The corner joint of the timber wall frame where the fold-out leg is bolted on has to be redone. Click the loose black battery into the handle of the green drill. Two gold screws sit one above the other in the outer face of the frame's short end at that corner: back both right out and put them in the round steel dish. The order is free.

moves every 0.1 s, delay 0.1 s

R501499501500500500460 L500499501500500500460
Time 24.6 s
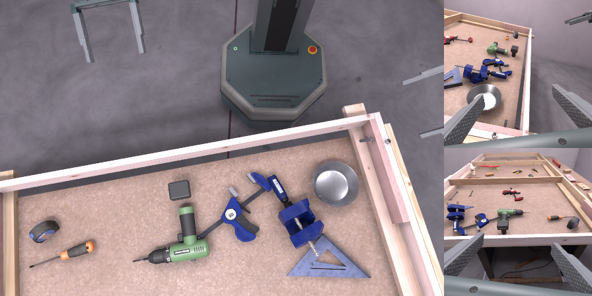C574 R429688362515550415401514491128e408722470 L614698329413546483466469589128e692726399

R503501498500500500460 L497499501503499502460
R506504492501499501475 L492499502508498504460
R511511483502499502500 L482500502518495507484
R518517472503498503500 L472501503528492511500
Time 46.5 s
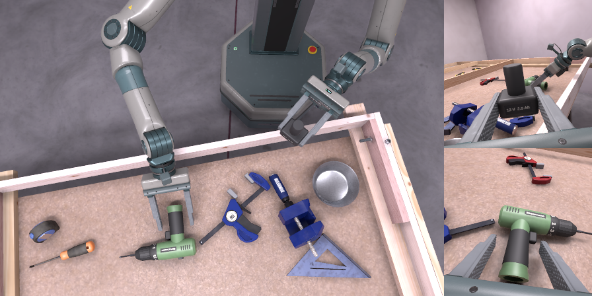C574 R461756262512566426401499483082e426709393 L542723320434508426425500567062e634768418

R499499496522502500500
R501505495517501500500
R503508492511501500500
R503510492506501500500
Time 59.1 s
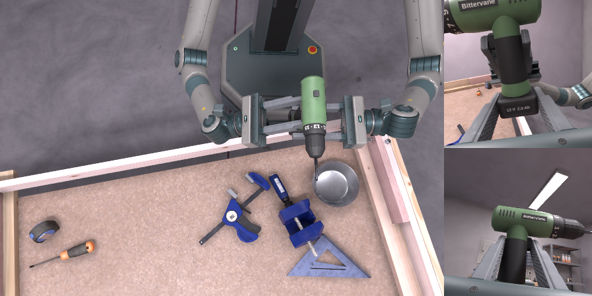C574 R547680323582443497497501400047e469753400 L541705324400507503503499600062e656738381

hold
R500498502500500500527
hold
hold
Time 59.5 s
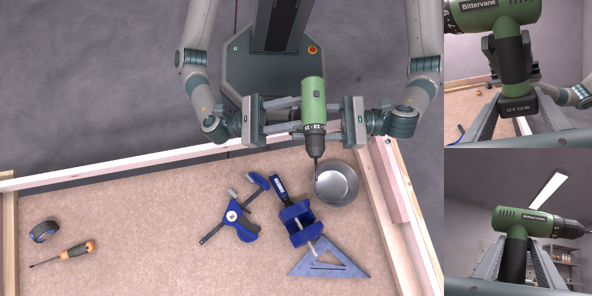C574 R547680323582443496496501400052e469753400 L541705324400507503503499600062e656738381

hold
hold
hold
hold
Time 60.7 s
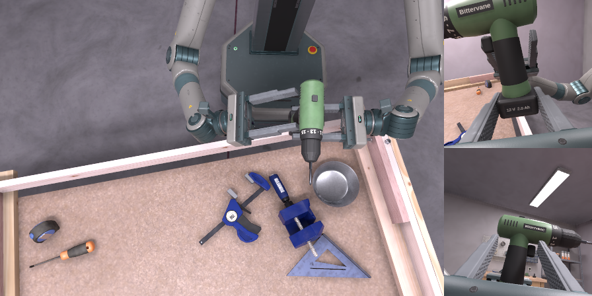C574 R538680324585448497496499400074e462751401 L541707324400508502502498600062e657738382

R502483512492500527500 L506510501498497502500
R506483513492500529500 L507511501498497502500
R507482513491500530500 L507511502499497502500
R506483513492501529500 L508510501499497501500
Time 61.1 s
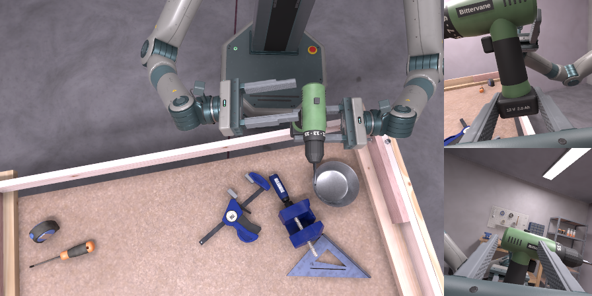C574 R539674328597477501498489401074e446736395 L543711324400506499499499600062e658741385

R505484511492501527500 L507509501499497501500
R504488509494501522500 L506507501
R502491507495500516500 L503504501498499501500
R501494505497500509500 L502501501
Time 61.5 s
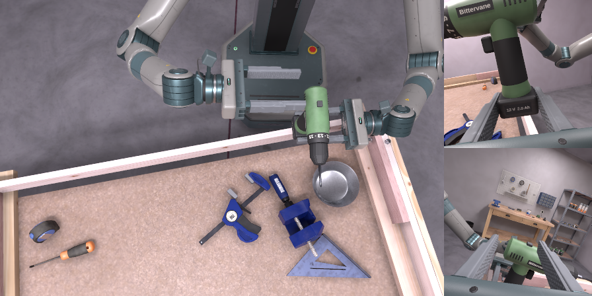C574 R540670331600505501502481402074e434715388 L545715324400506496496499600062e660744389

hold
hold
L500497502
hold
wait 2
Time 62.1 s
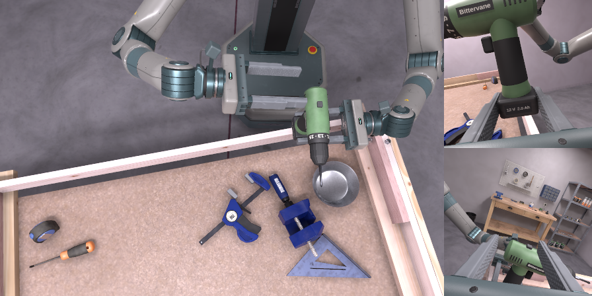C574 R540669332599513501503479402074e433710386 L545716324400506496496500600062e660745390

hold
R501499502
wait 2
R506500501501501501500
R512501499502502501500
R520503497504503502500
R526505496504503502500
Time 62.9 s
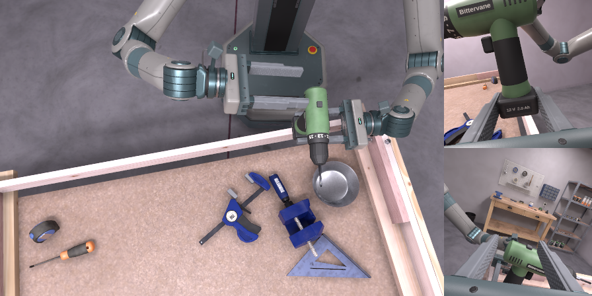C574 R542669331599514500503480402074e433710386 L545716324400506496496500600062e660745390

R526505497504503502500
R522505498
R514504500
R509502501
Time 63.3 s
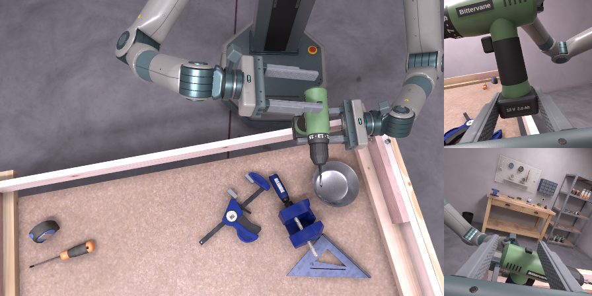C574 R550671330599516497500485401074e436709382 L545716324400505496496499600062e660745390

hold
hold
hold
R500499502500500500471
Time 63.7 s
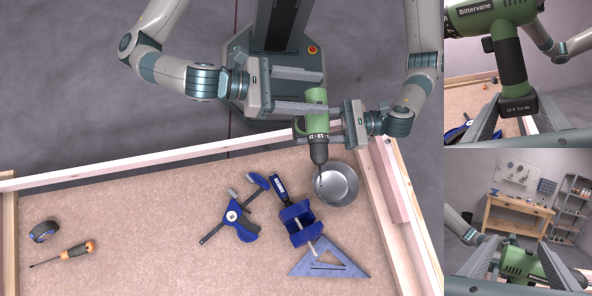C574 R552672329599516497500485401074e437709382 L545716324400505496496500600062e660745390

hold
hold
hold
hold
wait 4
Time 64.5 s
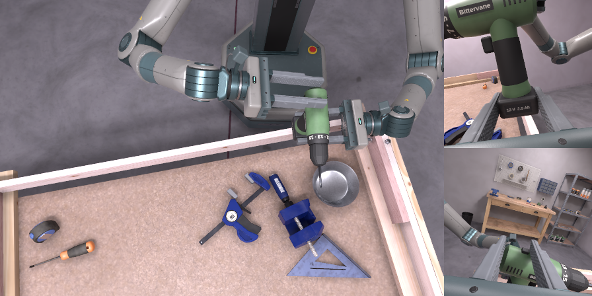C574 R552672329599516497500485401046e437710382 L545716324400506496496499600062e660745390

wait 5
R501499501500500500524
hold
hold
hold
R500498502
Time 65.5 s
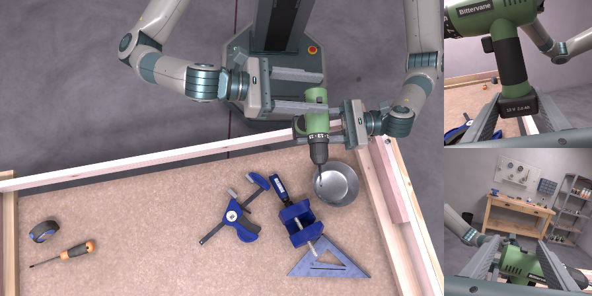C574 R552672329599516497500485401070e438710382 L545716324400505496496500600062e660745390

R500497502
R500493502500501500500
R501488501501504501500
R502486500503510502500 L501497501
R502488499506518504500 L501497501499499501500
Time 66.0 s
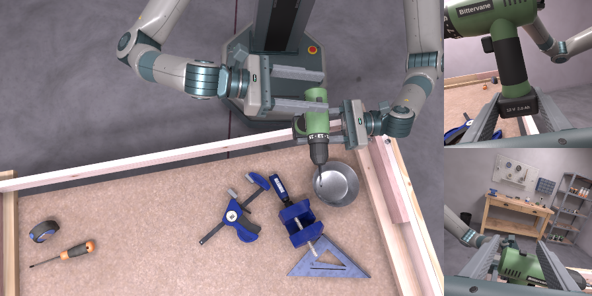C574 R552671329599516496498486401070e437708381 L545716324400505496496500600062e660745390

R502492498508524506500e472462508 L501498501
R501496498509528506500e472456508 L500498501498498500500
R500499498509528506500e479456504 L500499500497498500500
R500501499510529506500 L501499500497498500500
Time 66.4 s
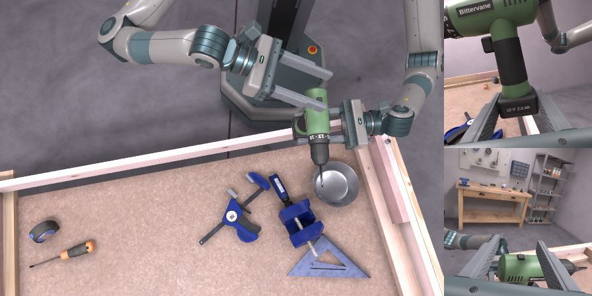C574 R553668328593524473474493404070e429696384 L545716324400505495495500600062e660745390

R499502498510529506500 L501499499498498501500
R499502498510531506500 L501499499498497501500
R498502498511535507500 L501500499498497501500
R497502499513538507500e549464457 L501500500497497500500
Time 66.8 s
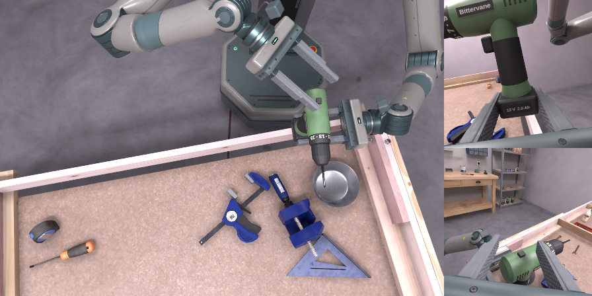C574 R553670327574537443439502421070e429686380 L545717323401505491491501600062e660746391

R496502500513540508500 L501500500497497500500
R495503501513540508500 L501499500
R495504502513539508500e570442463 L500499501498498501500
R495506502512537508500e560432475 L500497501
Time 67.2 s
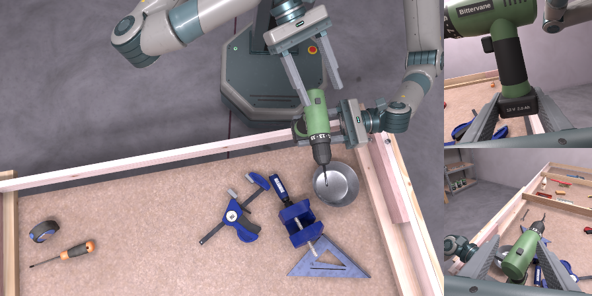C574 R551671326538552424409505458070e447672365 L545718323401506488488503599062e661747393

R496510500510529507500e544439487
R496513498507521505500e529457495
R497513497504511503500e513478499
R498511497502505501500e503490501
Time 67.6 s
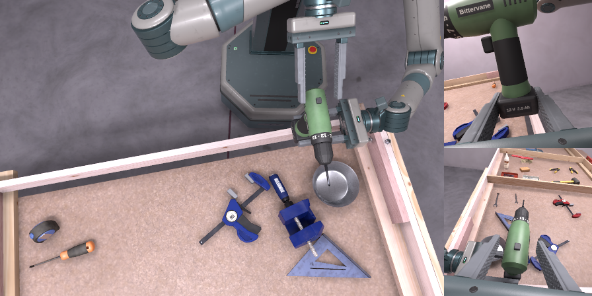C574 R550675326508562422400500491070e464652359 L546718323401505487487504599062e661747393

R499506499
hold
hold
hold
L500497501
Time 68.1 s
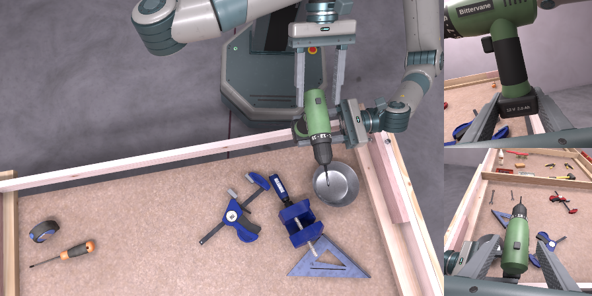C574 R550677325505563423400500493070e465649359 L545718323401505487487504599062e661747393

hold
R499499501
hold
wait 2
R501503497e496495502
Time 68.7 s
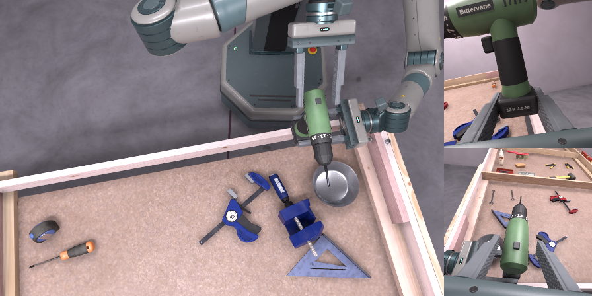C574 R550677325506563423400500493070e465649359 L545718322401505487487504599062e661747393

R501507492500499500500e494493504
R502512485e493500502
R502516481501499499500e494511500
R503517480e496516498
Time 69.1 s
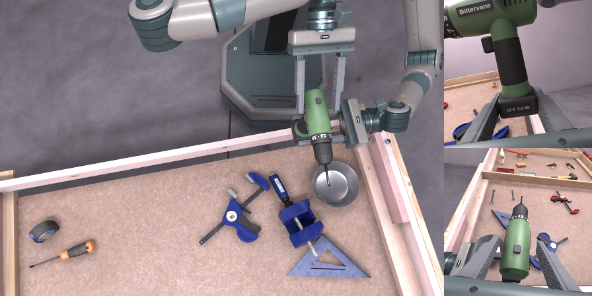C574 R550680321506563423400500492070e464647360 L545718323401505487487504599062e661747393

R502514483e496512499
R501508490e498509499
R500503496
R500501500
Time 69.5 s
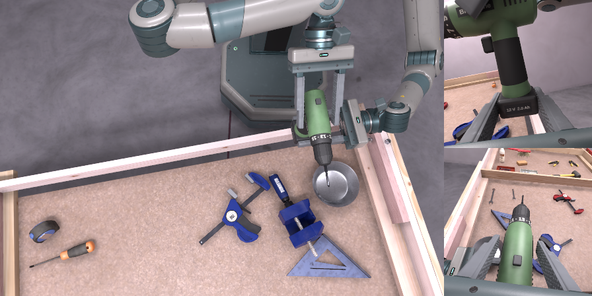C574 R551685315507564424400501492070e463651359 L545718322401505487487503599062e661747393

hold
hold
R500499501500500500460
R500499501500500500460
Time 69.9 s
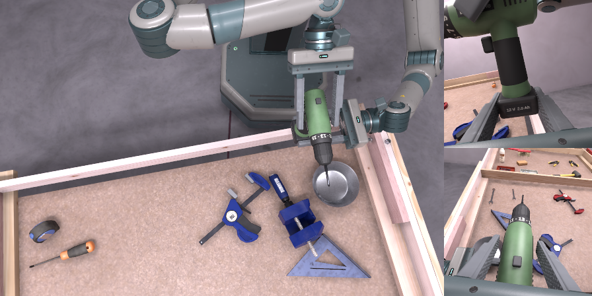C574 R551686315507564423400501492069e463651359 L545718322401505487487504599062e661747393

R500499502500500500460
R500499502499500500490
R500499502499500500490
R500499501500500500490
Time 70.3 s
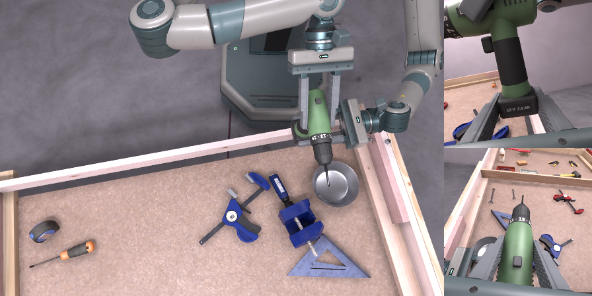C574 R551686315507564423400501492051e463651359 L545718322401505487487504599062e661747393

R500499501
hold
L500495502
R500501502 L500493502
R500503502 L500491502
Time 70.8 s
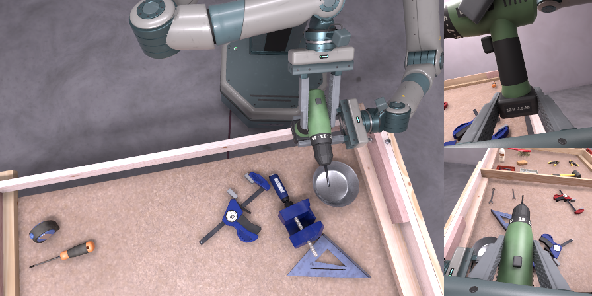C574 R551686314507564424400501492051e463651359 L545718322401505487487503599062e661747393

R500505502 L499490501
R500507501 L499488501
R500508501 L499487501
R500509501 L499486502
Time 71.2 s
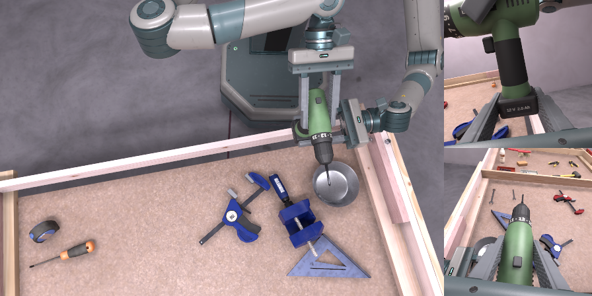C574 R551685315507564423400501492051e463652359 L546718322401505487487502599062e661747393

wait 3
R500508500 L499488501
R500507500 L499490501
R500504500 L499493501
R500501501 L499496501
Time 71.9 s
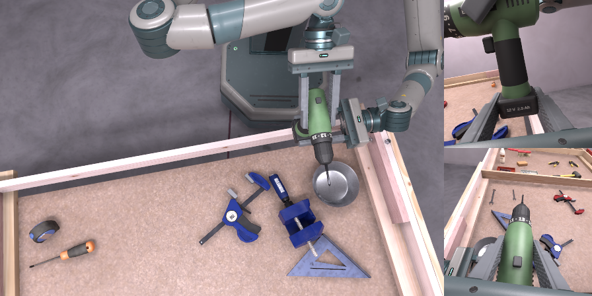C574 R551685315507564423400501492051e463652359 L546718323401506487487502599062e661746393

R499499501 L499499501
R499497501500500500500 L499501502
R499496500 L499502502
hold
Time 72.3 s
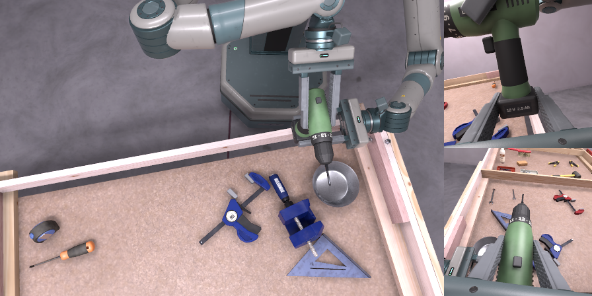C574 R551685315507564423400501492052e463651359 L545718322401505487487503599062e661747393

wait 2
R500495501 L500502503
L500504503
L500505503
L500506503
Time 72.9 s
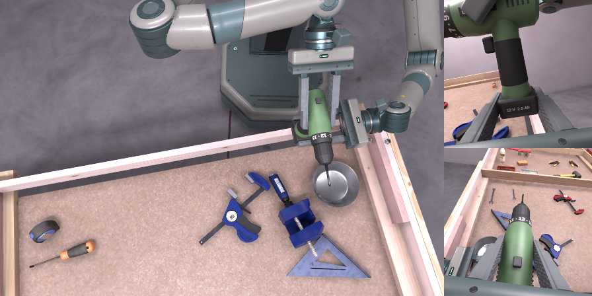C574 R551686315507564423400501492052e463652359 L545718322401505487487503599062e661747393

hold
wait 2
L500503503
R499494501 L500502503
L500500503
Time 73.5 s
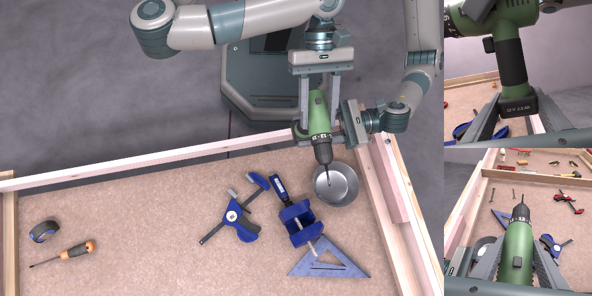C574 R551686315507564424400500491052e463652359 L545719322401505487487503599062e661747394

R499495501 L500498503498501500524
R500496501 L500497503
L500498502
hold
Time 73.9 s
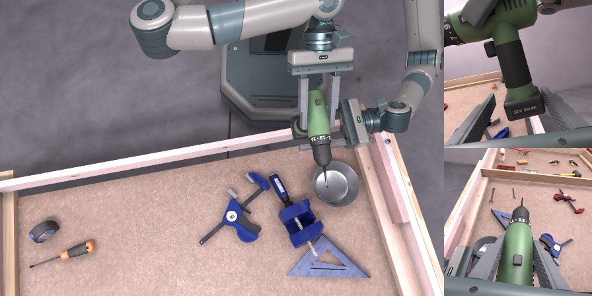C574 R551686314507564424400501492052e463652359 L545717323401504488488504599086e661747393

L499497501
L496490501
L492480500
L486469498501500500500
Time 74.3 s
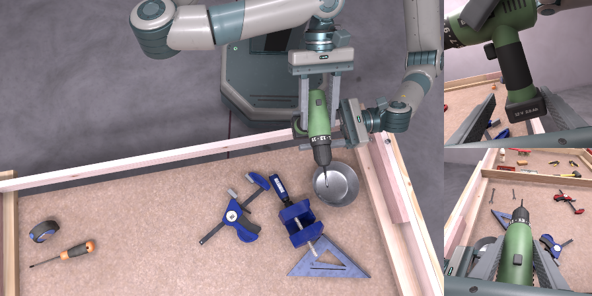C574 R551686314507564424400501492051e463652359 L545716322401504488488504599086e660746393

L481462497502501501500
L476458497503502502500
L473460497503502503500
L474465498503502503500
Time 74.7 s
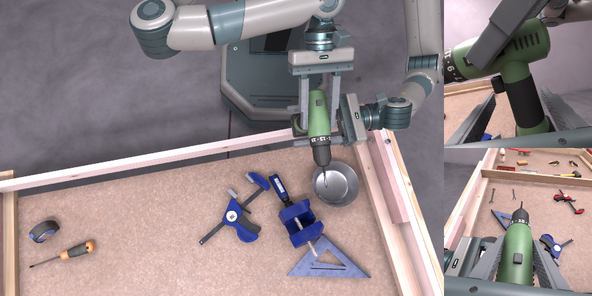C574 R551686314507564423400501492052e463652359 L539705321401503489489502599086e657741385

L478471499503502503500
L485480500
L492488501
hold
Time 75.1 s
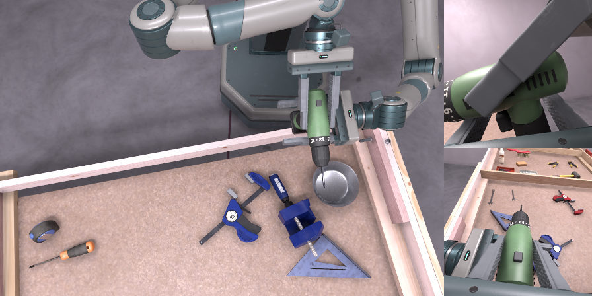C574 R551685314507563423400501492052e463652359 L531694320400500491491497600086e651737378

hold
hold
hold
L498497502499501500476
L498496501
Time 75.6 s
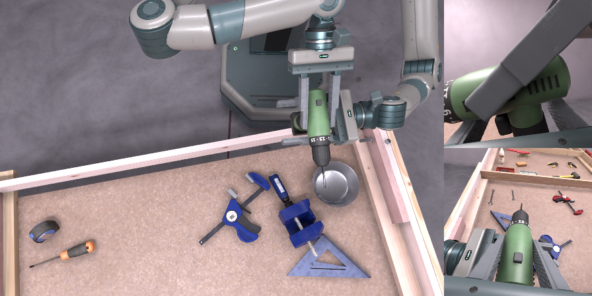C574 R551685314507563423400501492051e463652359 L531694320400500491491497600082e650737377

L498495501498501499500
R500499503 L499495500497501499500
L499495500
L499496500497501499500
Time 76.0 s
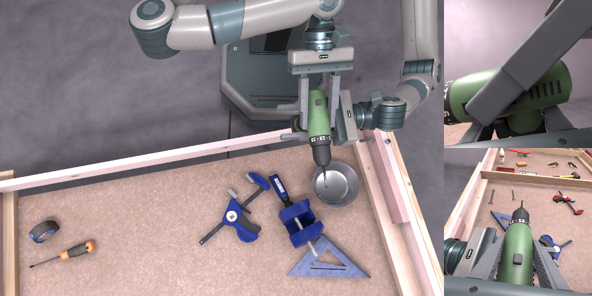C574 R551685314507563423400501492052e463652359 L530693320400499492492498600062e649737377

L499496501
hold
hold
L499497502499501499494
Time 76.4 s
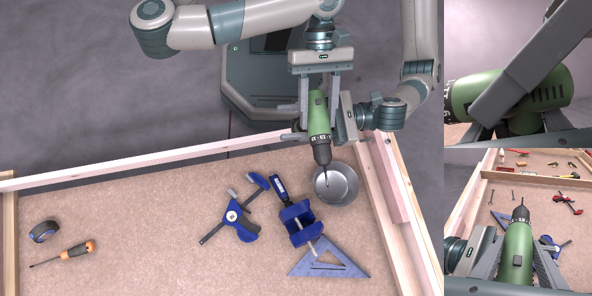C574 R551685314507563423400501492051e463652359 L530693319400499492492500600062e649736376

hold
hold
hold
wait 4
R501499503500499500510 L500498501
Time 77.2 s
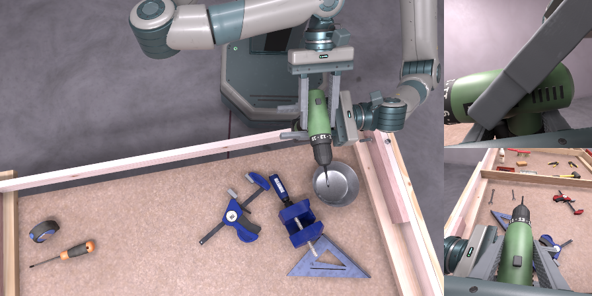C574 R551685314507564423400501492051e463652359 L530692319400499493493500600056e649736376

hold
hold
hold
R499499501
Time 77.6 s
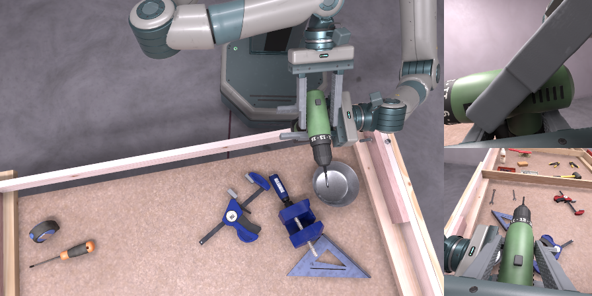C574 R551685315507564423400501491061e463652359 L530693319400499493493500600056e648736376

hold
hold
L500497502
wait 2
R500497502 L500500501
R500495503 L500503501
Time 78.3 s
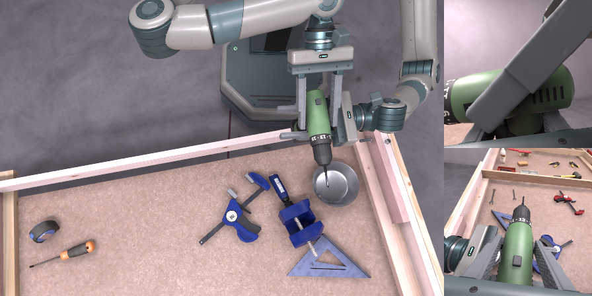C574 R551685314507564423400501491061e463652359 L530692319400499493493500600056e648736376

R500491504 L501508501
R498488505 L502512502
R493486506500498500500 L506514506499499498500
R487487507499496500500 L510514512
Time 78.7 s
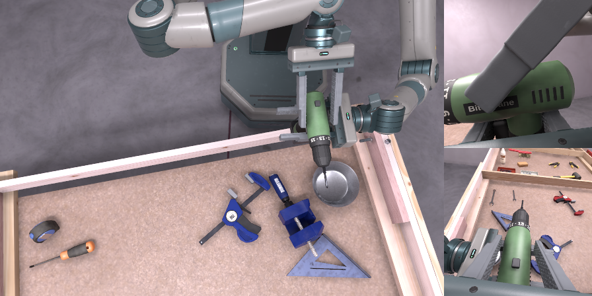C574 R551683315507564423400501491061e463650360 L530695319400499493493500600056e648738378

R480490508499493500500 L515512520500498498500
R476495509499490500500e456504520 L519508528
R476504510499487500500e452512523 L525505536
R482512512499485500484 L529501542499499498500
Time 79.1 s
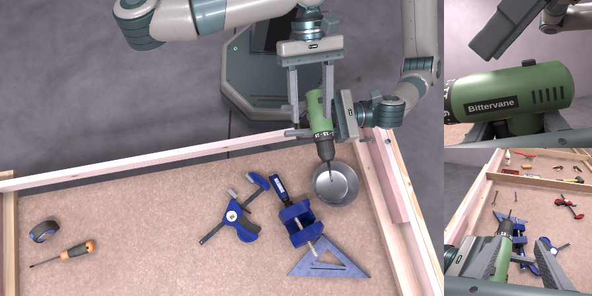C574 R546680317512563423401501485061e453650364 L534700323400499492492500600056e654742384

R495521514500484500500 L531501545
R507528516500484500500 L530503546499499498500
R520533518501484501500 L529508546500499499500
R528535518501485501500 L526513545500499499500
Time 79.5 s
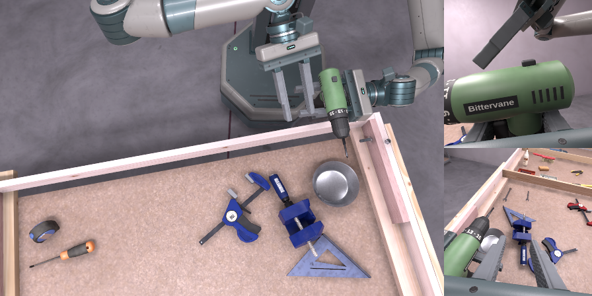C574 R542686321527563427406501466045e440657370 L545702339401500489489500599056e668745395

R530532517501487501500e507521493 L523520545500499499500
R527528515501489500500 L521524544
R521521513501491500500 L519528544
R515515510501494500500 L518530544499499498500
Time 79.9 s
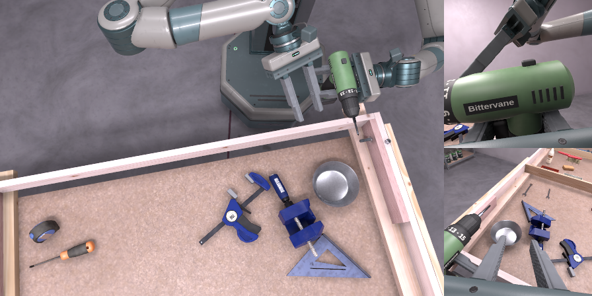C574 R551698327538564433413500451045e442665369 L554709355401499487487500599056e679748412

R508508506 L518533542
R505504504500498500500 L519534541500499498500
R506505504500498500500 L520535539500499499500
R511508507500498500500 L521536537500499498500
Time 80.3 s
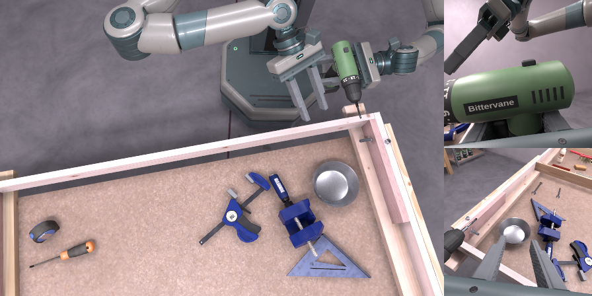C574 R556702329542564436416500446045e444668367 L561720369401499485485501599056e687750432

R519514511500497500500 L523538534500499498500
R527520515500496500500 L524539531500499498500
R534527519500494500500e529521486 L524542527
R541532523500493500500e534524484 L523542522500499499500
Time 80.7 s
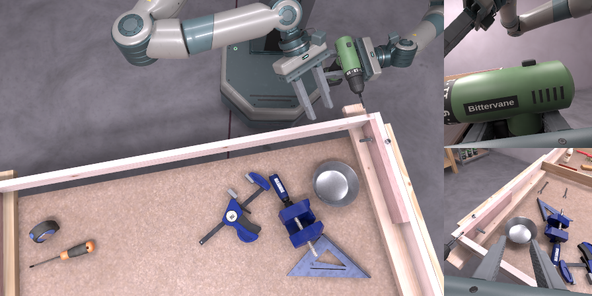C574 R561707332544564437418500443045e448672365 L569733381401499483483501599056e692749454

R545535525500492500500 L521540516500499498500
R546537526500492500500 L518536511
R545536525500492499500 L514528506
R542534525500493499500e537530492 L510522503
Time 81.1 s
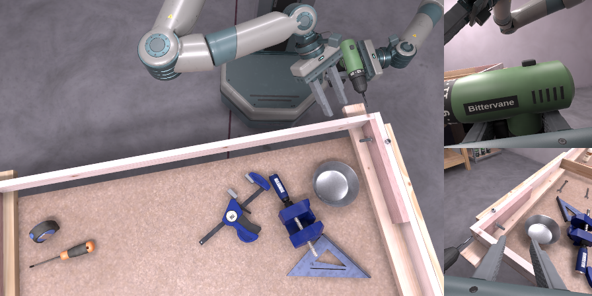C574 R577719340549565442423500436045e462681359 L577747386402499481481501598056e691748470

R537529522500494499500e534526495 L506513502500500498500
R530523518500495500500e528519496
R521517513500496500500 L501501502
R513510509500497500500
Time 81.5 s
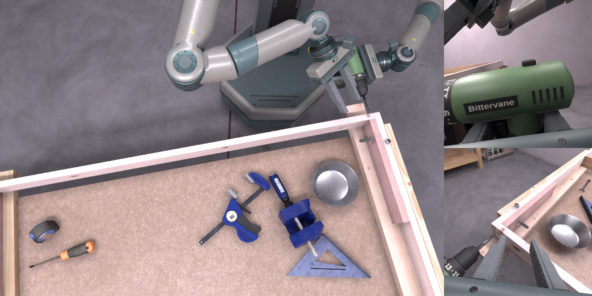C574 R591730347554564446428501430045e474691357 L580754387402499481481500598056e689749473

R506505506 L499499501
R502501503
hold
hold
